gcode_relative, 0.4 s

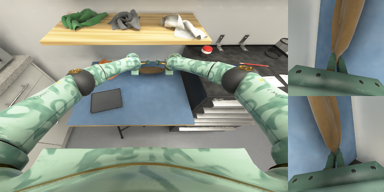R 688 -166 862, 58 1 -81, 81 0 58, 5. L 688 59 860, 58 0 -81, -81 0 -58, 7. Base. Head 0 58. Camera 128 0 1382, 53 0 -85, 0 -100 0

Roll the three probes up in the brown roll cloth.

T1 G91 G1 X-6.7 Y0.1 Z-10.3 A-0.1 B1.9 C0.0 S0.0
T2 G91 G1 X-7.5 Y-0.5 Z-10.3 A-0.2 B1.8 C0.0 S6.5
